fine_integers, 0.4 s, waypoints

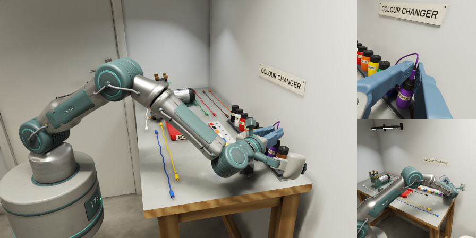R 840 -31 125, 72 70 -1, 70 -72 1, 8. Base. Camera 577 -801 506, -7 92 -39, 100 6 -4
84007,-3116,12466,-17797,-7374,-17676,805,0,0,0

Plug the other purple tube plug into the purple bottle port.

84021,-3095,11235,-17897,-7368,-17583,0,-4,-15,-1
